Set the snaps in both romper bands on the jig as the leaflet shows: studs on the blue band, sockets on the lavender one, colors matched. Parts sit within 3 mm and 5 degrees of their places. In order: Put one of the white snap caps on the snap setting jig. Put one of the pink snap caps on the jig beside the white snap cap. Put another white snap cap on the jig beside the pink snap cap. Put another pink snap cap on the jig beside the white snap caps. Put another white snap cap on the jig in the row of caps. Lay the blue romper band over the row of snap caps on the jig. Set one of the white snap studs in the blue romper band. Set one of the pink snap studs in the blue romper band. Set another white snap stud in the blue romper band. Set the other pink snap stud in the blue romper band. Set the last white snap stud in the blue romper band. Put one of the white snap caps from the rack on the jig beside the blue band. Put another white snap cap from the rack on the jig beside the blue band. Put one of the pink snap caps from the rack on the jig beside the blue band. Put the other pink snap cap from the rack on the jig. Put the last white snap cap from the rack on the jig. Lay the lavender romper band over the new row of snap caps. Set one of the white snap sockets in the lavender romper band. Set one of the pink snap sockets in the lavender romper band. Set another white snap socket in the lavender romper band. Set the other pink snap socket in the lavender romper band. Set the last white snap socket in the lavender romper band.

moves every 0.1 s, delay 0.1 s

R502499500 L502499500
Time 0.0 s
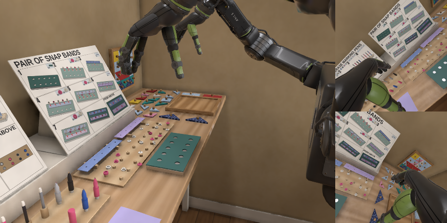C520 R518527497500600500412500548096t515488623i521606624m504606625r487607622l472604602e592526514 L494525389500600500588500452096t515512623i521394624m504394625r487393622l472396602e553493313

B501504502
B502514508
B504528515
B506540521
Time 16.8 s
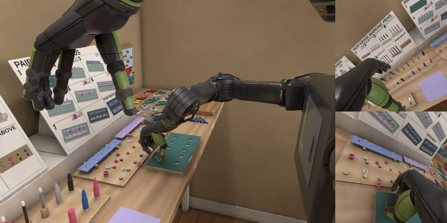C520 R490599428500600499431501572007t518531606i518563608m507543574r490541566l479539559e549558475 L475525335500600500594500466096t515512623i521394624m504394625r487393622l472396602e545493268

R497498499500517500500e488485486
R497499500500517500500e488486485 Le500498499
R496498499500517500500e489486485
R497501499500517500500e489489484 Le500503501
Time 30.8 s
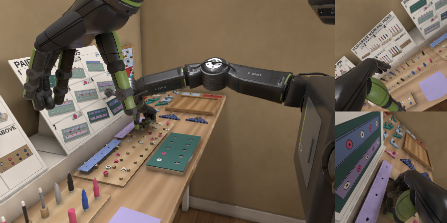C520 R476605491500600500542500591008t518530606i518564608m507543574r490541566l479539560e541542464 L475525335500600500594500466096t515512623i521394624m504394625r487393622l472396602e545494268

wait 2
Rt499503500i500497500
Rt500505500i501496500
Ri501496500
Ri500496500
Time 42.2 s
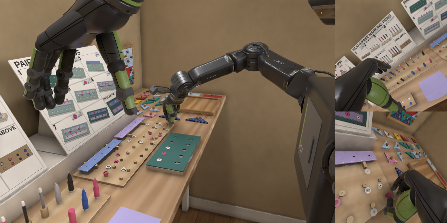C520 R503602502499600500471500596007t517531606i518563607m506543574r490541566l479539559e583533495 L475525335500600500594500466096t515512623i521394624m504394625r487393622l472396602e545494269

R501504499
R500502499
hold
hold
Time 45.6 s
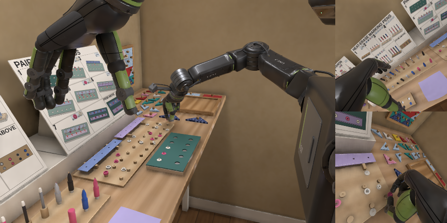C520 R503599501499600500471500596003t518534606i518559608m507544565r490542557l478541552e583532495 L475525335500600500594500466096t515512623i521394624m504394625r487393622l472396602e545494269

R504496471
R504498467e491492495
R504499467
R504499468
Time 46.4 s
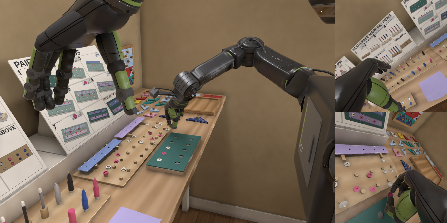C520 R505597476500600500471500596003t518534606i518559607m507544565r490542557l478541552e575527490 L475525335500600500594500466096t515512623i521394624m504394625r487393622l472396602e545494268

R504500469
R504505472
R503510476e484499490
R502511485
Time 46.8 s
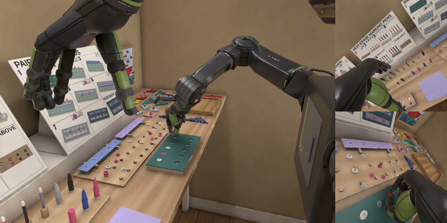C520 R506598463500600500471500596003t518534606i518559607m507544565r490542557l478541552e569527487 L475525335500600500594500466096t515512623i521394624m504394625r487393622l472396602e545494268

R501508493
R501504498
hold
hold
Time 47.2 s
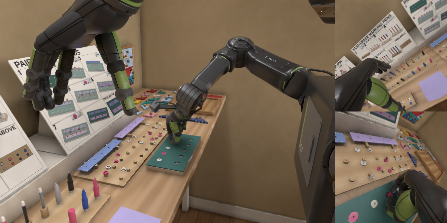C520 R506602458500600500471500596003t518534606i518559607m507544565r490542557l478541552e565527484 L475525335500600500594500466096t515512623i521394624m504394625r487393622l472396602e545494268

hold
R501500500
R500501501
R500501501
R501501500
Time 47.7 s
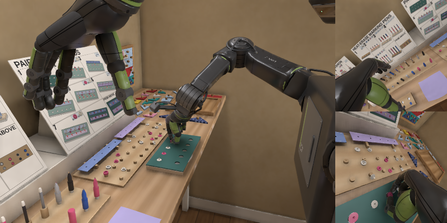C520 R506603459500600500471500596003t518534606i518559607m507544565r490542557l478541552e565528484 L475525335500600500594500466096t515512623i521394624m504394625r487393622l472396602e545494268

hold
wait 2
R500500500
hold
R500500500
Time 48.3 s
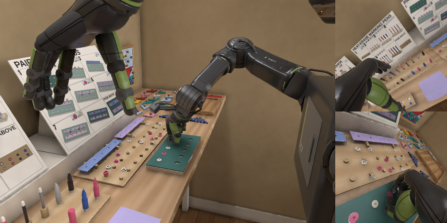C520 R506603458500600500471500596003t518534606i518559607m507544565r490542557l478541552e564528484 L475525335500600500594500466096t515512623i521394624m504394625r487393622l472396602e545494268

hold
hold
Rt500503499
Rt500501500i500499500
Rt500499500i500501500
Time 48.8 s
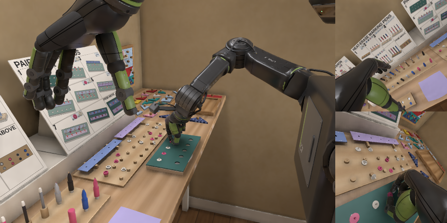C520 R506603458500600500471500596003t518534606i518559607m507544565r490542557l478541552e564528484 L475525335500600500594500466096t515512623i521394624m504394625r487393622l472396602e545494268

Rt500496501i499503500
hold
Rt500498500i500503500
hold
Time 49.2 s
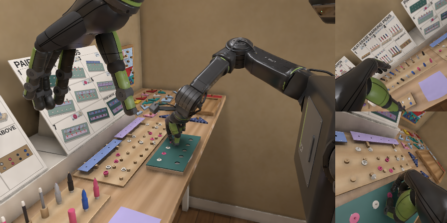C520 R506603458500600500471500596007t517531607i518561607m507544565r490542557l478541552e564528484 L475525335500600500594500466096t515512623i521394624m504394625r487393622l472396602e545494268

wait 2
R501497500
R501493500
R501490500m500499503r500500502l500500502
R501489500m500499505r500499504l500500503
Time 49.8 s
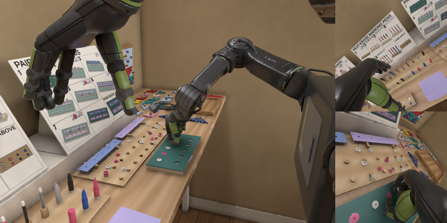C520 R506602458500600500471500596008t517531606i518562607m507544565r490542557l478541552e565527484 L475525335500600500594500466096t515512623i521394624m504394625r487393622l472396602e545494268

Ri499501501m500500506l500499503
Rm500500506l500500503
Rr500500502l501498503
R501499500l501498503
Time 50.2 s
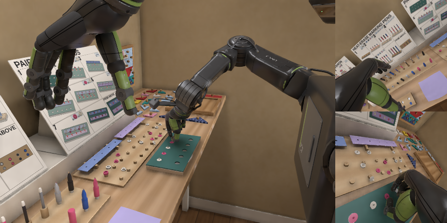C520 R506600458500600500471500596008t517531606i518563608m507544571r490541561l478541555e565526484 L475525335500600500594500466096t515512623i521394624m504394625r487393622l472396602e545494268

R501498501m500500501r500500502l501499503
R500496507500502500500r500500502l500500502
R500495514500506500500
R499497522500511500500r500500502
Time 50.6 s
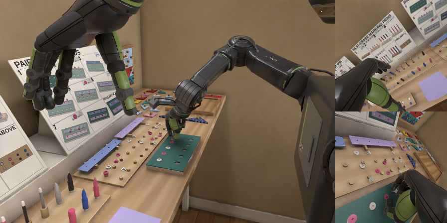C520 R506599459500600500472500596008t517531606i518563608m507543574r490541564l479539559e566526485 L475525335500600500594500466096t515512623i521394624m504394625r487393622l472396602e545494268

R497499529500514500500
R497499532500516500500r500499501
R497498531501516500500r500499501
R498499530501516500500
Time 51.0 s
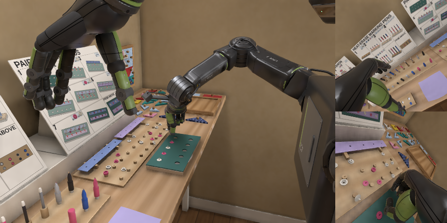C520 R504598471500600499492501600008t518531606i518563608m507543574r490541565l479539559e567528486 L475525335500600500594500466096t515512623i521394624m504394625r487393622l472396602e545494268

R498500530501516500500
R498502530500515500500
R498504526500513501500
R499506517501508501500
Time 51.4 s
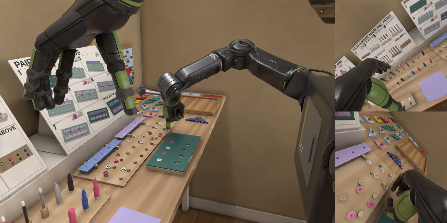C520 R503599484501600500515500599008t518531606i518563608m507543574r490540566l479539559e567530487 L475525335500600500594500466096t515512623i521394624m504394625r487393622l472396602e545494268

R500507508501503500500
R500504502
hold
hold
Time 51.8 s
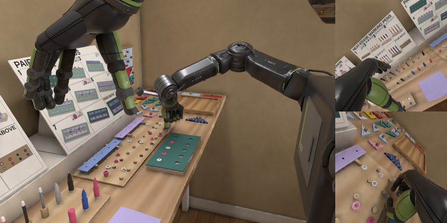C520 R502602489500600500523500597008t518531606i518563608m507543574r490540566l479539559e566532487 L475525335500600500594500466096t515512623i521394624m504394625r487393622l472396602e545494268

hold
R501501500
R500503500
R500504500
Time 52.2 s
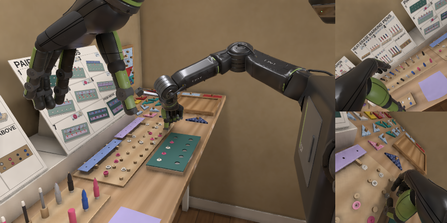C520 R502602489500600501523499597008t518531606i518563608m507543574r490540566l479539559e566532487 L475525335500600500594500466096t515512623i521394624m504394625r487393622l472396602e545494268

R501505500
R501505499
R501504499
R501503500
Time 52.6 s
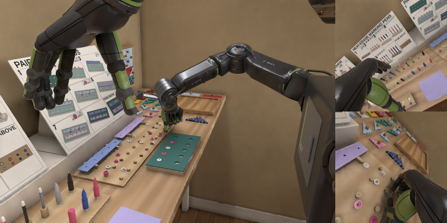C520 R502605489500600501523499597008t518531606i518563608m507543574r490540566l479539559e565533487 L475525335500600500594500466096t515512623i521394624m504394625r487393622l472396602e545494268

hold
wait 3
Rt500505500i501495500
hold
Ri501495500
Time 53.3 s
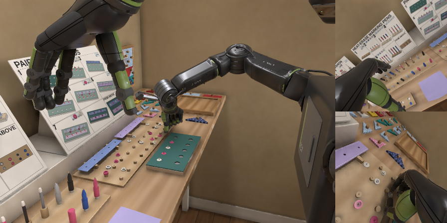C520 R502605489500600501523499597006t518531606i518562608m507543574r490540566l479539559e565533487 L475525335500600500594500466096t515512623i521394624m504394625r487393622l472396602e545494268

Rt500499500i499500500
Rt500500499i500498499r500500499
Rt500502498i500496498m500500497r500500497l500500497
R501500500l501500497
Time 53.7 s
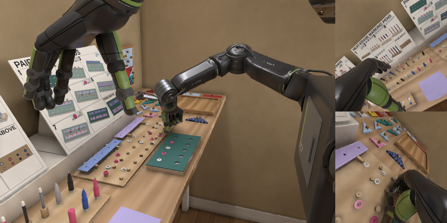C520 R502605489500600501523499597003t517533606i518559608m507543574r490540566l479539559e565533487 L475525335500600500594500466096t515512623i521394624m504394625r487393622l472396602e545494268

Rt501503499i501496499m500500497r500500497
Rm500500497r500500497l501501498
Rm500500497l500500498
Rm500500497r500500497l500500498
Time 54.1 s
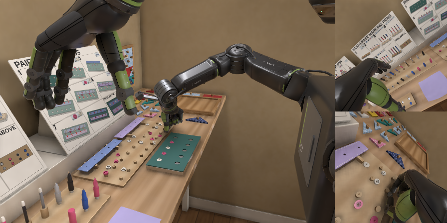C520 R502605489500600501523499597002t518533606i519558608m507543570r490540562l479539556e565533487 L475525335500600500594500466096t515512623i521394624m504394625r487393622l472396602e545494268

Rt500504498m500500497l500500498
hold
Rm500501498r499501498l500501498
hold
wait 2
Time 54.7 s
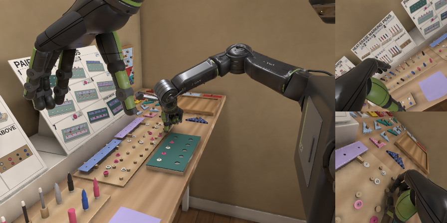C520 R502605489500600501523499597003t518534606i519558608m507544565r490541558l478541552e565533487 L475525335500600500594500466096t515512623i521394624m504394625r487393622l472396602e545494268

Rm500500499r500502499l500501500
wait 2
R501496500
R501493500
R501490500t500503499
R502490499t500501500i500498499m500500501r500500501l501499501
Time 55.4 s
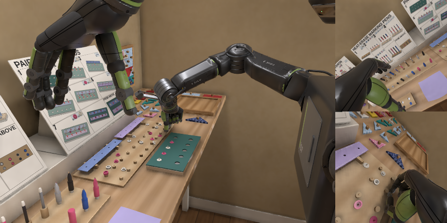C520 R502604489500600501523499597002t518534606i519558608m507544564r490542557l478542552e566533487 L475525335500600500594500466096t515512623i521394624m504394625r487393622l472396602e545494268

R503489495500498500500m500500502r500499502
R504489491500495500500t500502499m500500503l501499502
R505492486500491500500t500503499i500497499r500499502
R507496482499487500500
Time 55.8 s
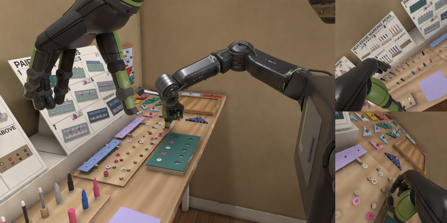C520 R503600487500600501519499598003t518534606i518558608m507544566r490541559l479541554e567531487 L475525335500600500594500466096t515512623i521394624m504394625r487393622l472396602e545494268

R507498481499485500500
R507498481500485500500
R508499481500485500500
R508500480500484501500
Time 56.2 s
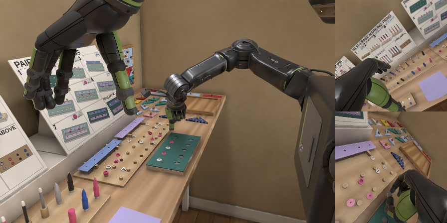C520 R506599479500600500498500600002t518534607i518558608m507544567r490541560l479540554e570529488 L475525335500600500594500466096t515512623i521394624m504394625r487393622l472396602e545494268

R508501480499485500500
R508503482499487500500
R506505486500491500500
R504506492500495500500
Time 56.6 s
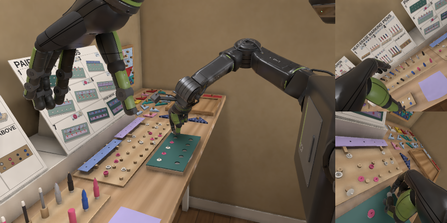C520 R509600471500600500476500597002t518534607i518558608m507544567r490541560l479540554e573529490 L475525335500600500594500466096t515512623i521394624m504394625r487393622l472396602e545494268

R502503496
hold
hold
hold
R501500500
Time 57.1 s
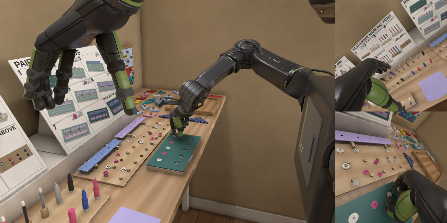C520 R509602468500600500472500596002t518534607i518558608m507544567r490541560l479540554e573530490 L475525335500600500594500466096t515512623i521394624m504394625r487393622l472396602e545494268

R501502501
R501503501
R502502501
R502501500
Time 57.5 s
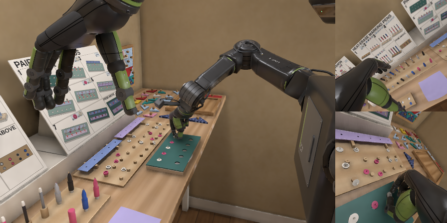C520 R509603469500600500472500596002t518534607i518558608m507544567r490541560l479540554e573530490 L475525335500600500594500466096t515512623i521394624m504394625r487393622l472396602e545494268

hold
R501500500
hold
hold
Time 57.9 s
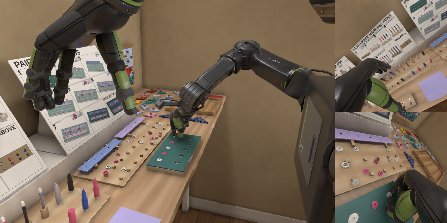C520 R510603469500600500472500596002t518534607i518558608m507544567r490541560l479540554e573530490 L475525335500600500594500466096t515512623i521394624m504394625r487393622l472396602e545494268

hold
R502500500i501497498
Ri501496498
Rt500504498m500500499r500501499l500500499
hold
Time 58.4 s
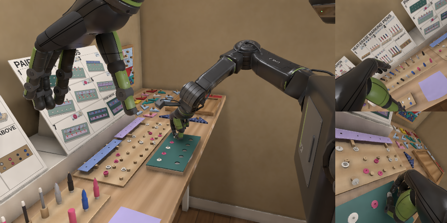C520 R510603469500600500472500596002t518533607i519558608m507544567r490541560l479540554e573530490 L475525335500600500594500466096t515512623i521394624m504394625r487393622l472396602e545494268

Rm500500498r500501498l500501498
hold
Rt500502499i500498499l500500499
Rt500501500i500499500m500500501r500500501l500499501
Rt500498500i500502500
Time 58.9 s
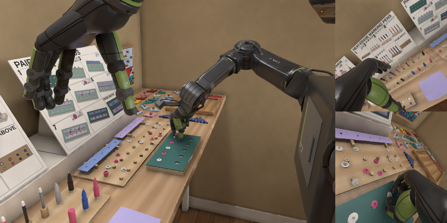C520 R510603469500600500472500596003t518533607i519558608m507544565r490542558l478541553e573530490 L475525335500600500594500466096t515512623i521394624m504394625r487393622l472396602e545494268

Rt500496500i500504500
hold
hold
Rt500498500i500502500
